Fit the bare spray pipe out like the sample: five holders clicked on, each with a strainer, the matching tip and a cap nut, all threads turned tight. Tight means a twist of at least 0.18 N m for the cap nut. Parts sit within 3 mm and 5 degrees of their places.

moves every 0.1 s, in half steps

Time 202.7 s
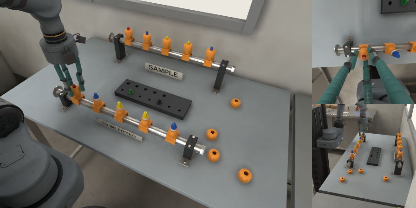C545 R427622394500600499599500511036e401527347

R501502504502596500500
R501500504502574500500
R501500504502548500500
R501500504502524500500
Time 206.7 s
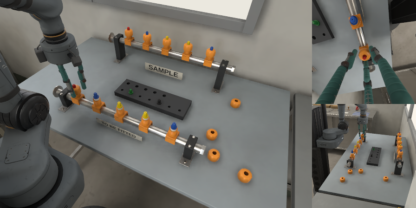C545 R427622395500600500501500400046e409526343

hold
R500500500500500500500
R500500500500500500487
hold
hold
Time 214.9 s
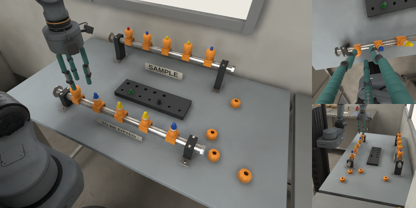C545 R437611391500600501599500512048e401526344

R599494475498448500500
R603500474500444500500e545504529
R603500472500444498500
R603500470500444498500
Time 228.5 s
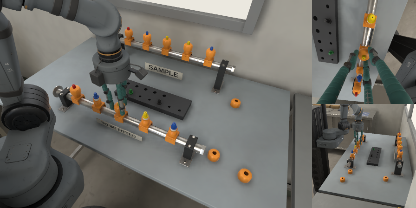C545 R471622371500600500543500409036e421526350

R502500500500500500510
hold
hold
hold
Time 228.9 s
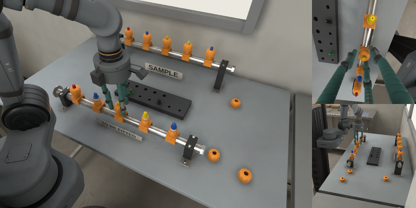C545 R472622371500600500543500409046e421526350

R498500500500498500500
R498500500500480498500
R498500500500456498500
R500500500500428500500
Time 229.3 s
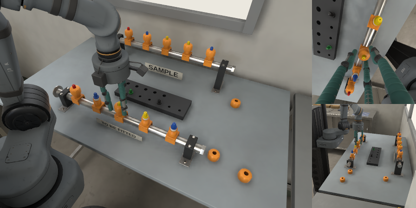C545 R471622371501600500563500422046e420526350

R502502500500408500500
R500502500500398500500
R498500500500396500500
R500498500500396500500
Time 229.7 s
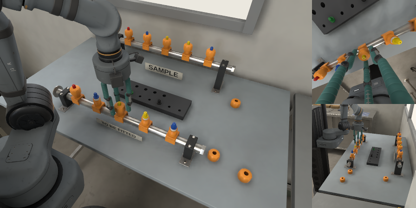C545 R471622371500600500599500488046e421526349

R500500500500398500500
R500500500500398500500e496502503
R500500500500398500500
R498500500500398500500
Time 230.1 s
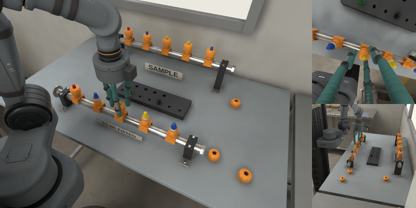C545 R471622371500600500578500562046e421526350

R502500500502398500500
R502500500502396500500
R500500500500396500500
R498500500500398500500
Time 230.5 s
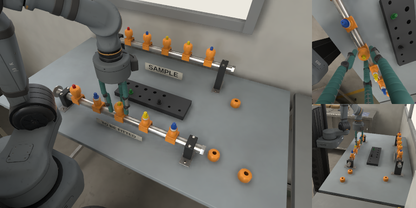C545 R471622371500600500511500599046e421526349

R500500500500398500500
R500500500500398500500
R500500498500396500500
R500500498500396500500
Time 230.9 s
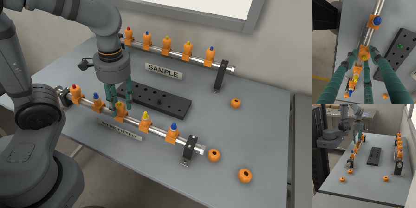C545 R471622371500600500437500577046e422526348

R500500500502398500500
R500502500500398500500e500498502
R500500500500396500500
R500500502500398500500
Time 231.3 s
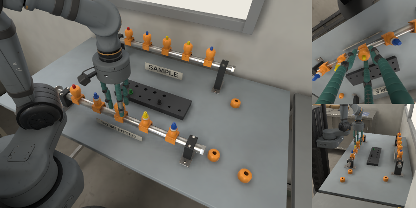C545 R471622371500600500400500509046e422526348

R502500500500398500500
R502500498500398500500
R500500500500402500500
R498500500500426500500
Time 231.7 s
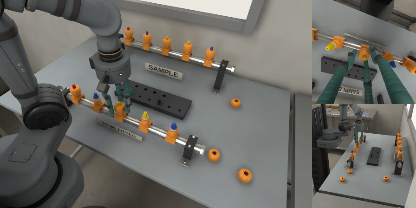C545 R471622371500600499420500440046e423526346

R500500500500452500500
R500500500500478500500
hold
hold
R500500500500500500487
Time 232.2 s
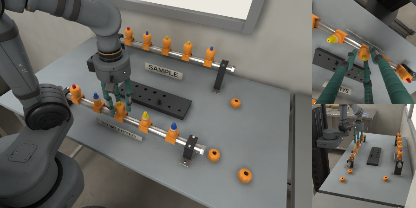C545 R471622371500600499430500428046e423526345

hold
hold
hold
hold
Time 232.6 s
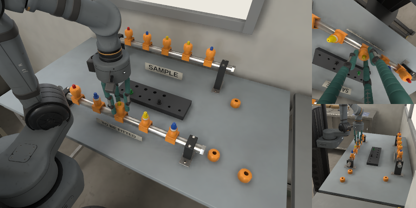C545 R471622371500600500431500428036e423526345

hold
R500500500500504500497
R500500500500522500500
R500500500500546500500
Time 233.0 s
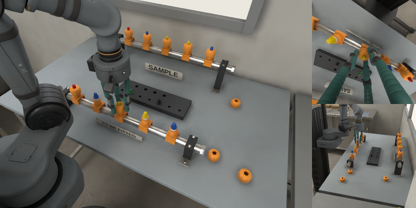C545 R471622371500600500426500433036e423526345

R500500500500574500500
R500500500500594500500
R500500500500602500500
R500500500500606500500
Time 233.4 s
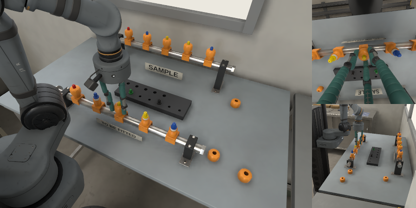C545 R471622371500600500400500493036e423526347

R500500500500606500500
R500500500500604500500
R502500500500604500500
R502500500500606500500
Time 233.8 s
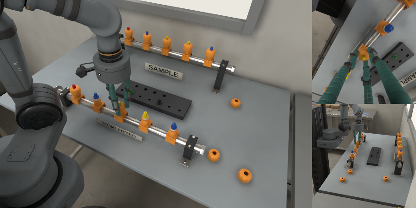C545 R471623371499600500426500567036e422526348

R502500500500606500500
R502500500500604500500
R502500500500604500500
R502500500498606500500
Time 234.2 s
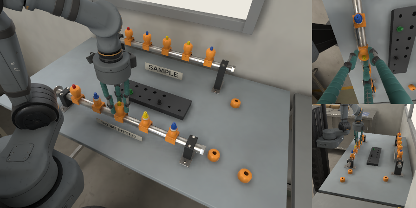C545 R471623371499600500498499600036e422526349

R502500500498606500500
R502500500500604500500
R500500500500604498500
R500500500498606500500
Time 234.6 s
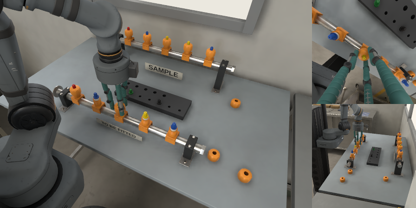C545 R471623371500600500571500571036e421526349

R502500500500606500500
R502500500500604500500
R502500500498604500500
R502500500500600500500
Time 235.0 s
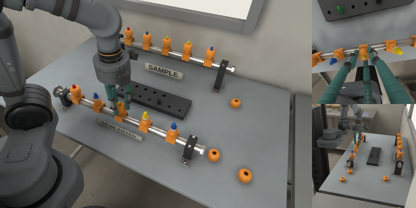C545 R471623371500600500600500498036e421526350

R500500500500576500500
R500500500500552500500
R500500500500530500500
hold
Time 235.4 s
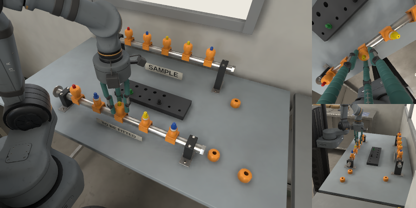C545 R471623371500600500592500461037e421526350

R500500500500508500505
hold
hold
hold
hold
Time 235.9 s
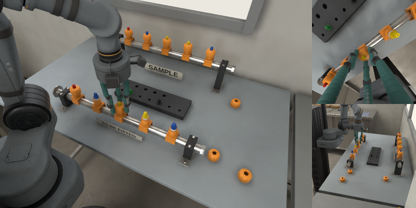C545 R471623371500600500591500459037e421526350

R500500500500514500500
R500500500500526500500
R500500500500532500500
R500500500500526500500
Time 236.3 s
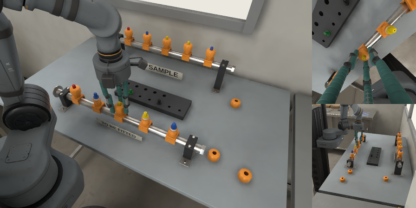C545 R471623371500600500583500444036e421526350

R500500500500516500500
hold
hold
R500500500500522500500
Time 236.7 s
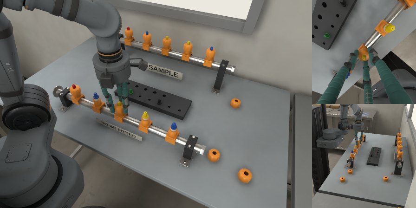C545 R471623371500600500579500439036e421526350

R500500500500544500500
R500500500500548500500
R502500500500542500500
R502500500500528500500
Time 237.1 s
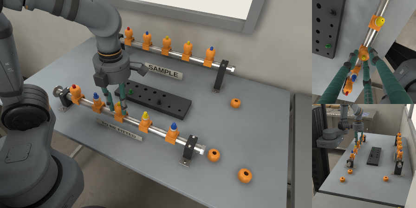C545 R471623371500600500559500419037e421526350

hold
R500500500500510500500
hold
hold
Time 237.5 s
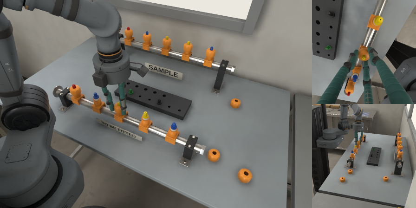C545 R471623371500600500557500418036e421526350

R500500500500506500511
hold
hold
hold
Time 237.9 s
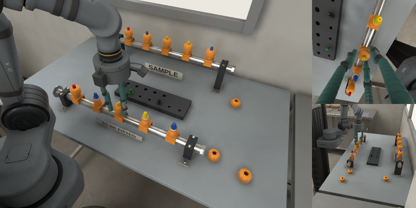C545 R471623371500600500555500417048e421526350

hold
R500490500
R502476500500498500500
R508458497500492500500
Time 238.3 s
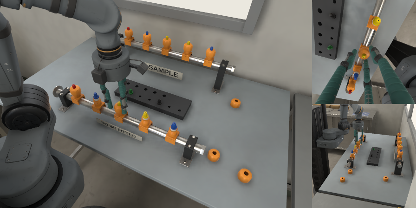C545 R471619371500600500556500417048e420526350

R515446494500484500500
R536454484500462500500
R557472475500440500503
R572490471500426500500
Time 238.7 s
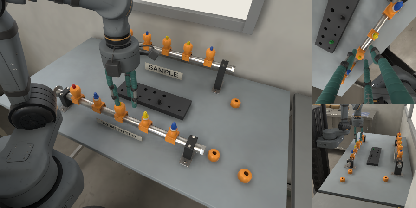C545 R481610367500600500581500441050e423526349

R578498468500420500500
R580500465500418500500
R580500465500416498500
R580500465500416498500
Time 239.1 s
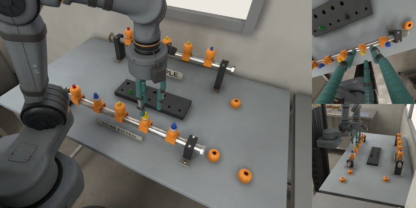C545 R498610359500600500600500500051e439527350

R578500466500416498500e568512498
R580500465502416498500
R578500468502416498500
R580500467500416498500
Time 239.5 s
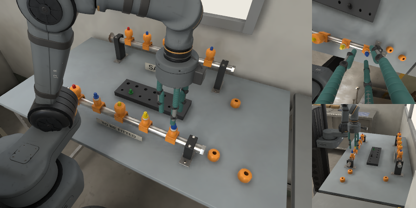C545 R516610352499600500580500560051e456529348

R580502465500416498500
R578502466502416498500
R578500468502416498500
R578504468500418498500
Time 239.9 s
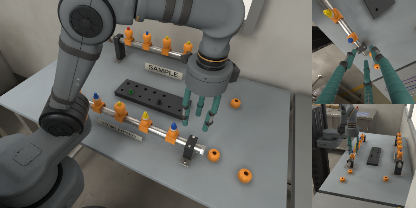C545 R533610344499600500528500596051e473533343

R578514468500418498500
R572536469502424498500
R564556472502432498500
R549566478502448498500
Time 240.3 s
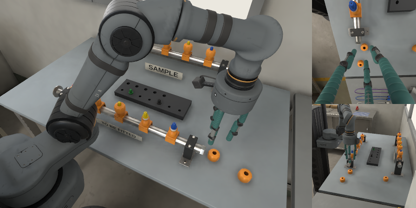C545 R548620337499600500473500596051e489538338

R532566487500466498500
R515558494500480498500
R506546499
R502528500
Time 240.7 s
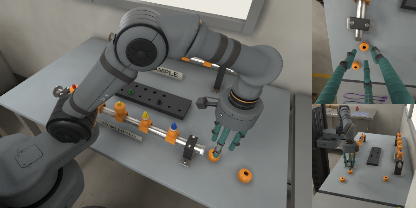C545 R552631336499600500461500592051e495543337

R500514500500500498500
hold
hold
hold
hold
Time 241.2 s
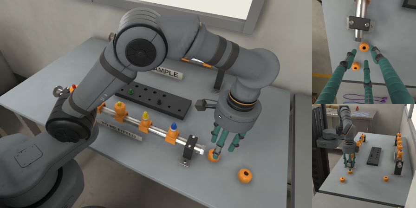C545 R552632336500600500461500592051e495543337

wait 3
R494504503
R491510505
R491518505
R490528503
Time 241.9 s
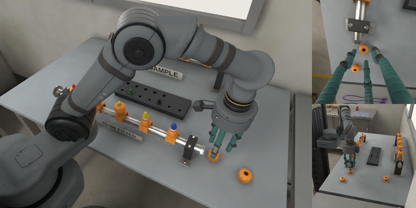C545 R550635337500600500461500592051e494543338

R494536501
R498536500
R500530500
R500524500500500500482
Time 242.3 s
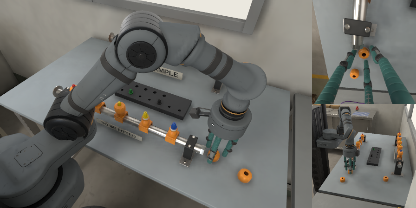C545 R549642337500600500461500592051e495545338

R500514500
R500506500
hold
hold
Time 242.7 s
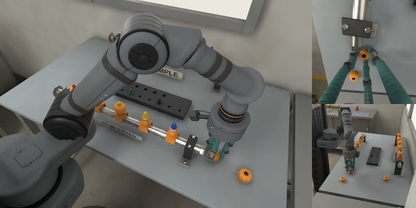C545 R549644337500600500461500592036e496546339

hold
hold
hold
R500490500
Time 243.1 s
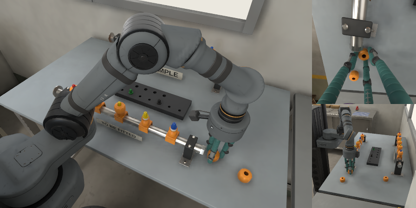C545 R549644337500600500461500592036e496546339

R500476500
R500450500
R498426500500496500500
R485414506500486500500
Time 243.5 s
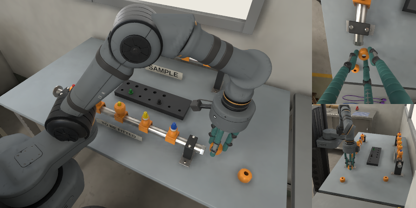C545 R549631337501600500459500591036e492542338

R468414515500472502500
R448420528500452502500
R432426535500438502500
R421436540500428502500e424468520
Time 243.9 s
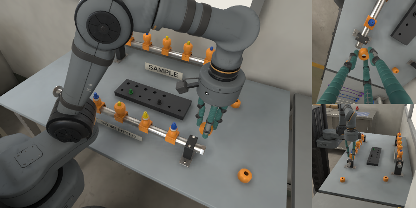C545 R537613343501600500427500569036e480533339

R416448543498420502500e422474520
R410468546498416502500
R408486547498414502500
R408498547500412502500
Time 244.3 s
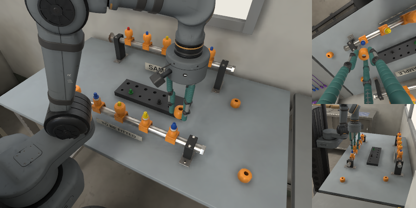C545 R518607354501600500401501511036e461528343

R408502547498412502500
R412500546498416502500
R418500543500422502500
R431502535500436502500
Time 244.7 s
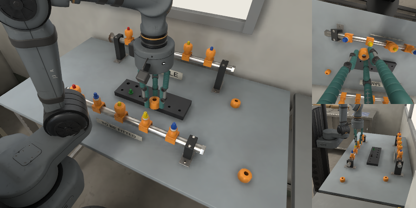C545 R499607363501600500412501452036e445526343

R449502524500454502500
R472500514500472502500
R487500508500488502500
R494500503500496502500
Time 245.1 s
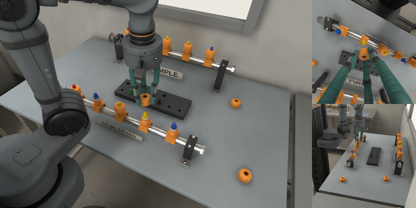C545 R493608366500600500423500437036e440526342

hold
hold
hold
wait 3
R501500496500496500500
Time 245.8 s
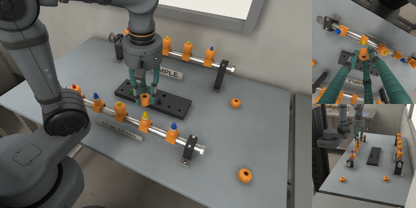C545 R493608366500600500423500436036e440526342

R500500490500490500500
R501502482500480500500
R500506476500474500500
R500518476500476500500
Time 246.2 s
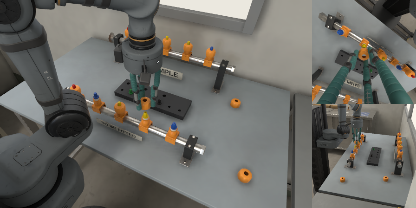C545 R493609362500600500434500425036e440526340

R501528480500480500500
R500534488498486500500
R501534496
R500530500
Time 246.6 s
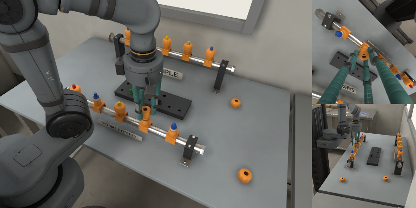C545 R494616359499600499440499420036e441526340

R500522500502498498500
R500518500502492498500e499500508
R500518498500486500500
R500516500500476500500
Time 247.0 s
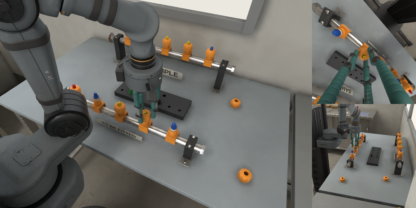C545 R493620360500600500447500415036e441526341

R502514498500468498500
R502514498498466498500
R500504500498466500500
R502504500500472500500
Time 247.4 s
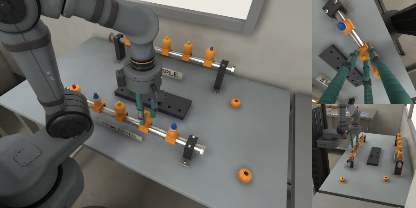C545 R493621360500600500469500405036e442526340

R502504500500478500500
hold
hold
R502502500500514500500
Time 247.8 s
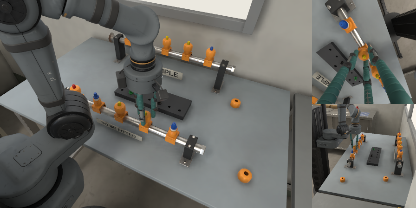C545 R493621360500600500473500404036e442526339

R502502500500540500500
R502502500498570500500
R502502500498592500500
R502502500500602500500
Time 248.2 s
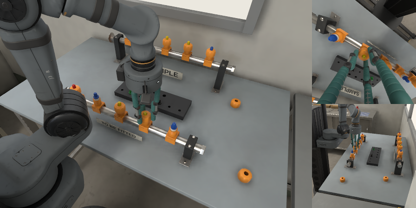C545 R493621360500600500426500433036e442526341

R502502500500604500500
R502502500500602500500
R502502500500602500500
R502502500500604500500
